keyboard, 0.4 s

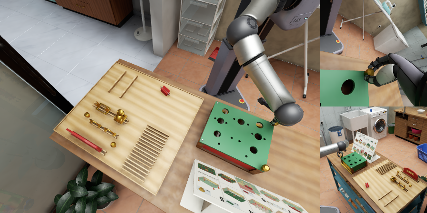R 466 629 266, -1 100 -1, 93 1 38, 18, tips 13 22 105, 21 52 106, 5 54 105, -8 36 47. Base. Camera 748, -2 88 48, 100 3 0

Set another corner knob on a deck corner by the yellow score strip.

> d1 e36 x15
